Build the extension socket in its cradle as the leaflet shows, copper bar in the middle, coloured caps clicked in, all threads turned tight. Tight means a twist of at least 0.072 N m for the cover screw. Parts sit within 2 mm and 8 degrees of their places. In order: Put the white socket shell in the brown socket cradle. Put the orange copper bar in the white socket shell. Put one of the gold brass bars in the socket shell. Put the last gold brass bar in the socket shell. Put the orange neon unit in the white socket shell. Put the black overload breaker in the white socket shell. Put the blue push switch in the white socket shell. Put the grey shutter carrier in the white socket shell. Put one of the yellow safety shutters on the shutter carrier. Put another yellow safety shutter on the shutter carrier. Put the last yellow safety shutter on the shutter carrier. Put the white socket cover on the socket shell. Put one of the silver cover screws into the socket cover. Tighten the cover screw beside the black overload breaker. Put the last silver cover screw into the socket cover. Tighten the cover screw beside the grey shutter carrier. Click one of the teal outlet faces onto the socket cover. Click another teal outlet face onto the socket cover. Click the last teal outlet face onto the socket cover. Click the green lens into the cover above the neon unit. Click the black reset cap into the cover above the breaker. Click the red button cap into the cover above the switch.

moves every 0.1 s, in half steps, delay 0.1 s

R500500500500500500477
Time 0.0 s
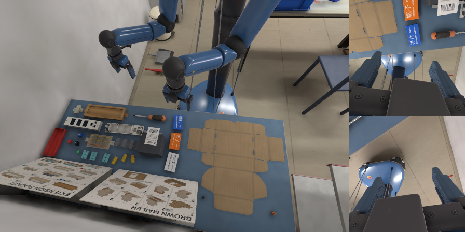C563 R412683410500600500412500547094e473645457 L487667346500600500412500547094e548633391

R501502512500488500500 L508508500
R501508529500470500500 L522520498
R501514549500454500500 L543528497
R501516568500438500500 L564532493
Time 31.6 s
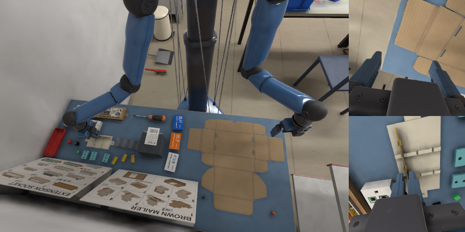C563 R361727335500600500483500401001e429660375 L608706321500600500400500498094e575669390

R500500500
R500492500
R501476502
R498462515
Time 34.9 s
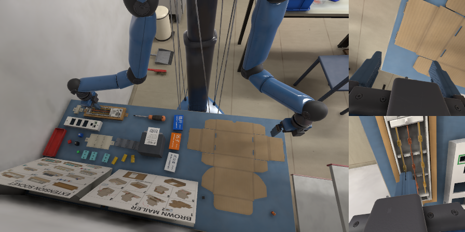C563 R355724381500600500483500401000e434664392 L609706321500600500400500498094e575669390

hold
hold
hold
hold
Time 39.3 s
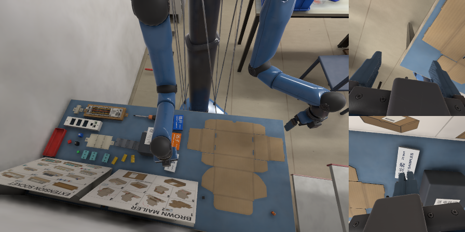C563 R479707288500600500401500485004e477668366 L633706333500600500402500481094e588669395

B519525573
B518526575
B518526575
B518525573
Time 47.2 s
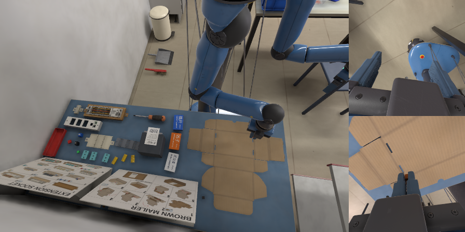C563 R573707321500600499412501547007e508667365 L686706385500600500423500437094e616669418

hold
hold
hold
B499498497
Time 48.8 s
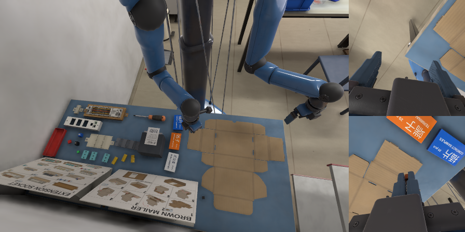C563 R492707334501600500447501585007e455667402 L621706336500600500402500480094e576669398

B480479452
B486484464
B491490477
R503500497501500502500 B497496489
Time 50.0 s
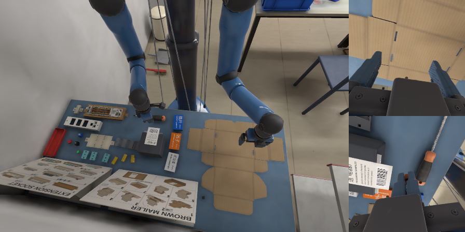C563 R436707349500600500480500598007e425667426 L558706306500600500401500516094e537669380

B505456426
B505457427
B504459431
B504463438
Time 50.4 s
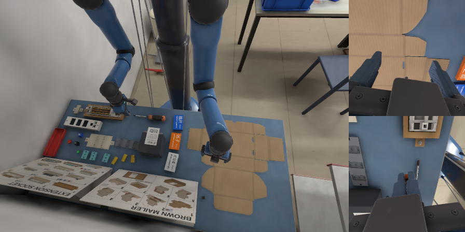C563 R404707363500600500502500600007e410667441 L513706294500600500407500537094e509669371

B504468447
B504475458
B503483470
B502491483
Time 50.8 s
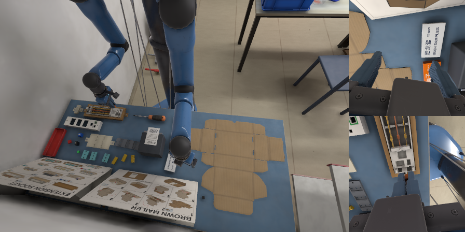C563 R385707375500600500515500599007e402667451 L484706292500600500413500549094e491669369

hold
hold
hold
hold
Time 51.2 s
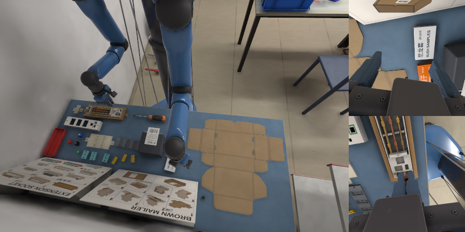C563 R385707376500600500516500599007e402667452 L484706292500600500413500550094e490669368

hold
hold
hold
hold
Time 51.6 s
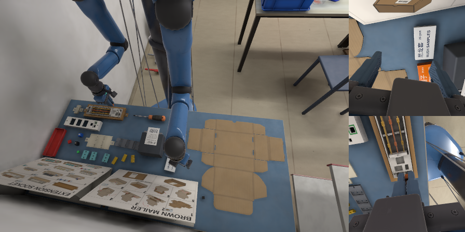C563 R385707376500600500516500599007e402667452 L483706292500600500413500550094e490669369

hold
R504510499
R504520499
R504530499
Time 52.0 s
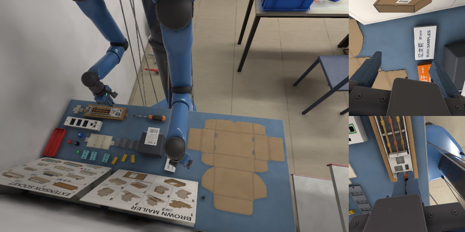C563 R385709376500600500516500599007e402666452 L483706292500600500413500550094e490669369

R505534497
R505528497
R505518497
hold
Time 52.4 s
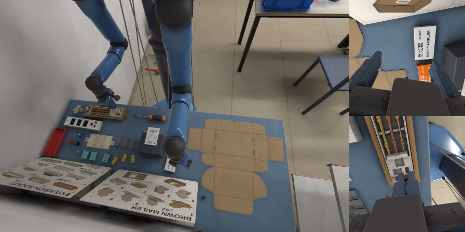C563 R386715375500600500517500599007e402666453 L483706292500600500413500550094e490669369

R500502500
hold
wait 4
R501500498
hold
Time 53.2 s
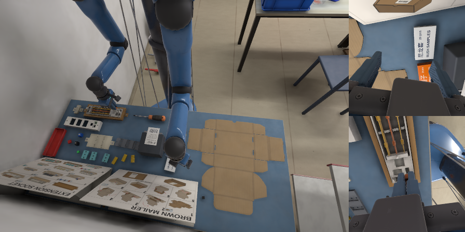C563 R386716375500600500516500599007e402666453 L483706292500600500413500550094e490669369

hold
hold
R499510502
R499520502502502499500
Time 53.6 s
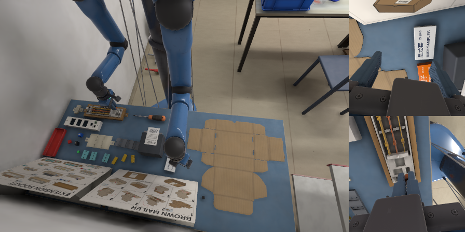C563 R386717375500600500516500599007e402666453 L483706292500600500413500550094e490669369

R501526502
R500524500
R500522500
R500518500
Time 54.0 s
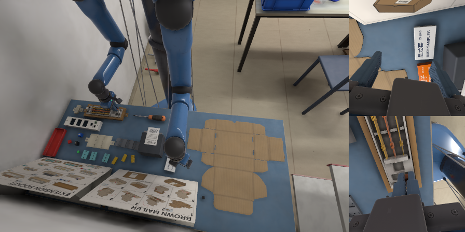C563 R386722375500600501517499598007e402666453 L483706292500600500413500550094e490669369

R500514500
R500510500
hold
hold
R500504500500500500506
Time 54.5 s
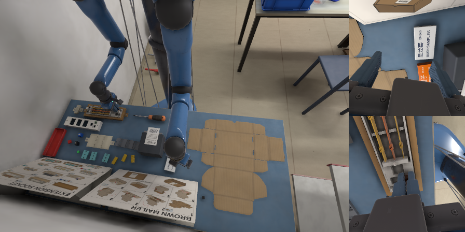C563 R386724375500600500517500598007e402666453 L483706292500600500413500550094e490669369

hold
hold
hold
hold
R500498500
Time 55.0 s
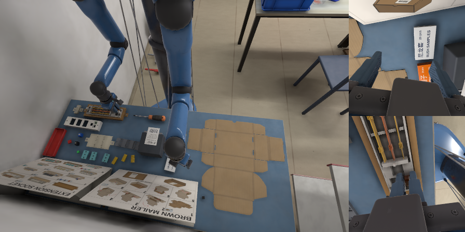C563 R386725375500600501517499598013e402666453 L483706292500600500413500550094e490669369

hold
hold
hold
R500480500500500500512
R495464497500496500500
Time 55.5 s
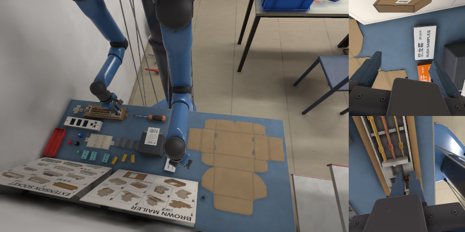C563 R386723375500600500517500598013e402666453 L483706292500600500413500550094e490669369

R481460482500482500500
R462464465500464500500
R442478443500448500500
R428494430500436500500
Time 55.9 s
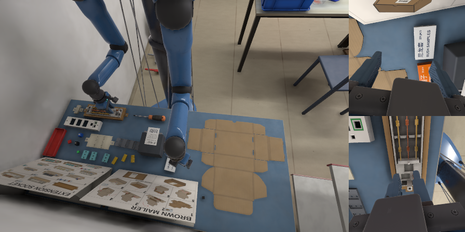C563 R379716367500600500492500600025e401668443 L483706292500600500413500550094e490669369

R423500425500430500500
R423500425500430500500
R423500425500430500500
R423498425500428500500
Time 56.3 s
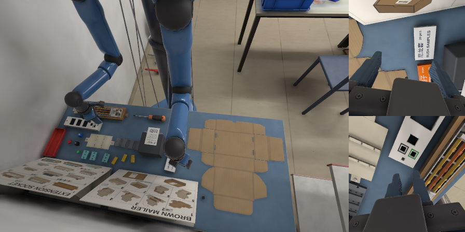C563 R362716351501600500443500582025e394669423 L483706292500600500413500550094e490669369

R423498427501428502500
R423500427499430502500
R423500425498430501500
R425500427500430500500
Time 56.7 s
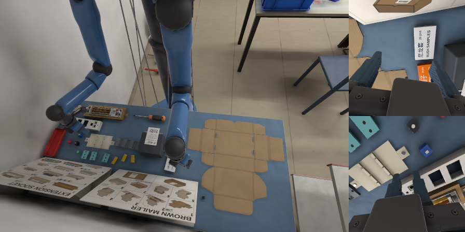C563 R345716334501600501409500542025e383664404 L483706292500600500413500550094e490669369

R436500436500428500500
R450504451498432501500
R467512467498442501500
R483516482498454501500
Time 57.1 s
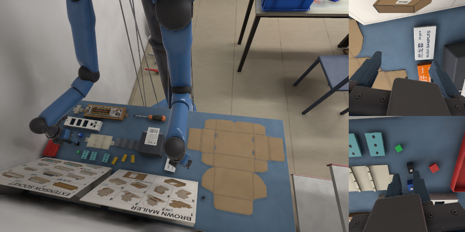C563 R333718323501600501400501493025e374657391 L483706292500600500413500550094e490669369

R492510494499474502500
hold
hold
R502506499500508500500
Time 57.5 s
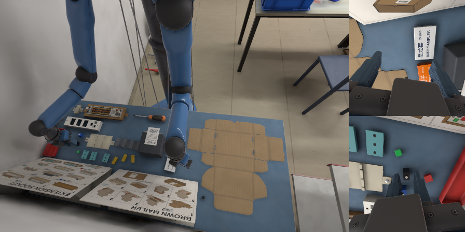C563 R332719322500600500402500481025e373656390 L483706292500600500413500550094e490669369

R501516498500514500500
R501524498500516500500
R502530499500514500500
R500524500
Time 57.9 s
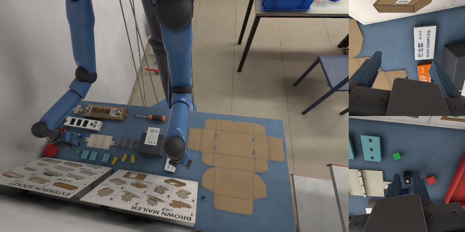C563 R332724322500600501400500492025e373656390 L483706292500600500413500550094e490669369

R500514500
R500506500500502500500
R500502500
hold
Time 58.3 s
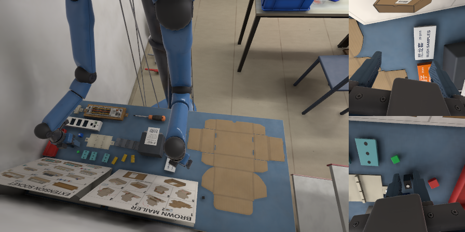C563 R332726322500600501400500494025e373656389 L483706292500600500413500550094e490669369

hold
R500500500498500501495
hold
hold
R500498500
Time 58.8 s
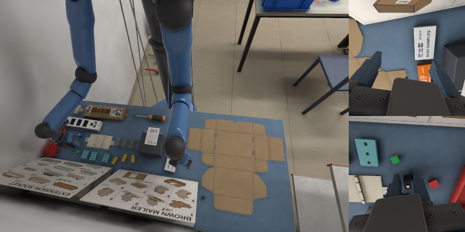C563 R332726322500600500400500494024e373656390 L483706292500600500413500550094e490669369

hold
R500500500500500500495
hold
R500498500500500500495
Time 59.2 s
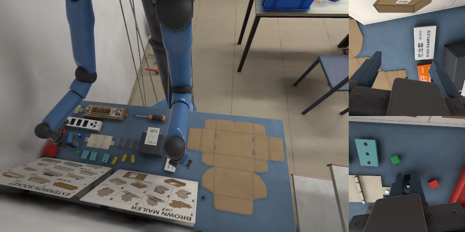C563 R332726322500600500400500494015e373656390 L483706292500600500413500550094e490669369

hold
hold
R501492502
R503476503500500500496
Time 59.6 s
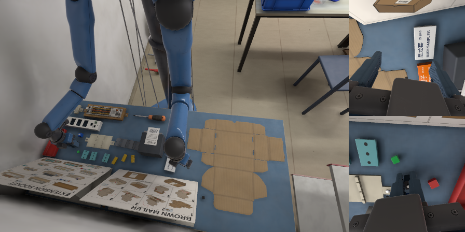C563 R332725322500600500400500494013e373656390 L483706292500600500413500550094e490669369

R514462513
R529454525502502499500
R547456537502506499500
R563464550500508500500
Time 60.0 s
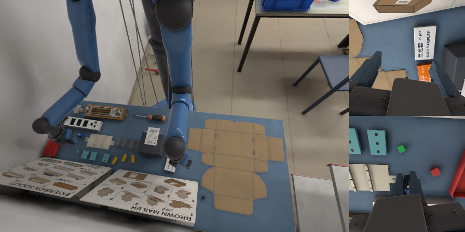C563 R338716326500600500400500496013e378660396 L483706292500600500413500550094e490669368

R571478560499508498500
R577490565501508498500
R577498565502508499500
R577502565500508500500
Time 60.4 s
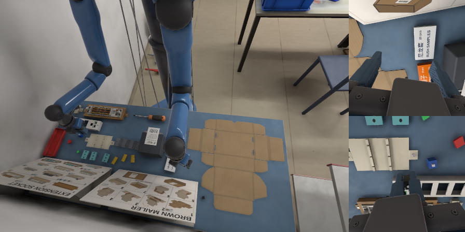C563 R354713340500600500400500502013e388667411 L483706292500600500413500550094e490669368

R577502565499510498500
R576500563501510498500
R576500563502508499500
R576500563500508500500
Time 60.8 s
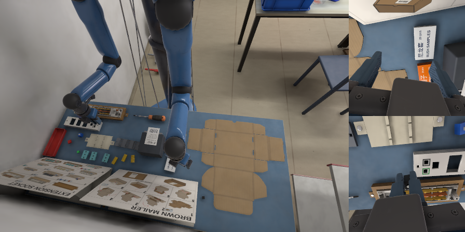C563 R371713354500600500400500509013e396669428 L483706292500600500413500550094e490669368

R569500558499508498500
R558500549499508498500
R543504536502508499500
R529508523502506499500
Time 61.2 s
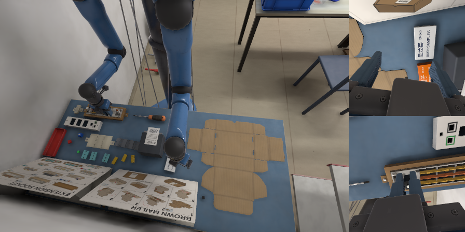C563 R384713365500600500401500515013e400669442 L483706292500600500413500550094e490669368

R516506512499504498500
R505502505
hold
R500500500
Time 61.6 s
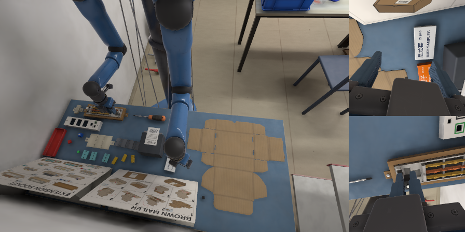C563 R386714367500600500401501517013e400668444 L483706292500600500413500550094e490669369

hold
R500506500
R500516500
R502524499
R501526498
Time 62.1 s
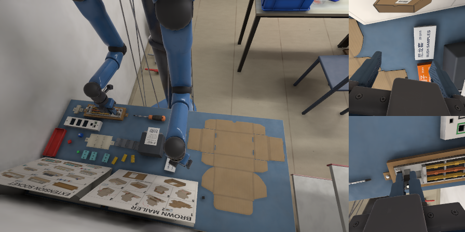C563 R386717366500600500401501517013e400668445 L483706292500600500413500550094e490669369

R499524498
R500520500
R500514500
R500510500
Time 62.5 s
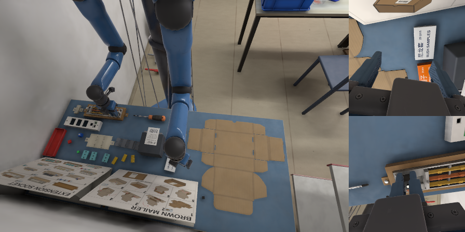C563 R386722366500600500401501517013e400668445 L483706292500600500413500550094e490669369

R500506500
hold
R500502500
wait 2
R500502500500500500510
R500502500500500500506
hold
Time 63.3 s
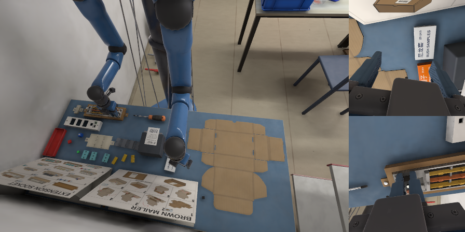C563 R386723366500600500401500517013e400668445 L483706292500600500413500550094e490669369

hold
hold
hold
hold
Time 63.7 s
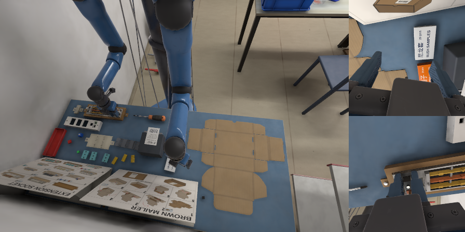C563 R386723366500600500401500517019e400668445 L483706292500600500413500550094e490669369

hold
hold
R500482500500500500512
R495468497500504500500
R473474484500516500500
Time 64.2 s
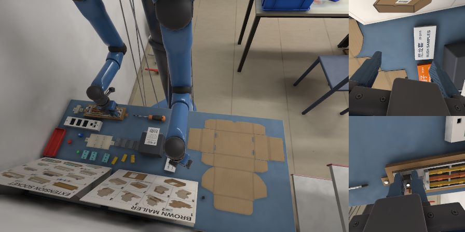C563 R385719366500600500402500518026e400668444 L483706292500600500413500550094e490669369

R447486472500530500500
R428494461502542499500
R420498455502552501500
R416500454501558502500
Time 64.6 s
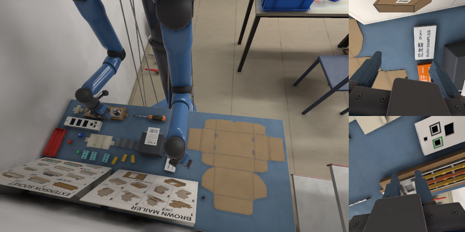C563 R371718358500600500412500547031e398669432 L483706292500600500413500550094e490669369

R416500454500558500500
R416498456500556500500
R416498456499556502500
R416500454499558502500
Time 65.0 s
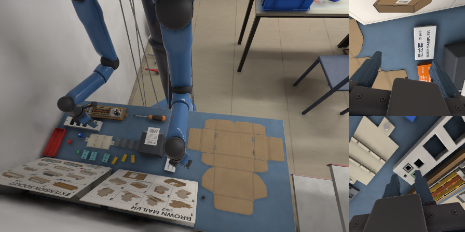C563 R353718348500600500440500580031e390668418 L483706292500600500413500550094e490669369

R417500453501558502500
R428498461500556500500
R442498470500554500500
R461502479501548502500
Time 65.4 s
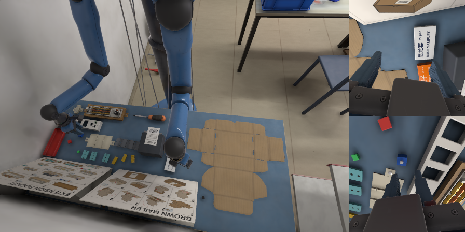C563 R337718339501600500479500598031e381664405 L483706292500600500413500550094e490669369

R476506488499536502500
R490504494498520501500
hold
hold
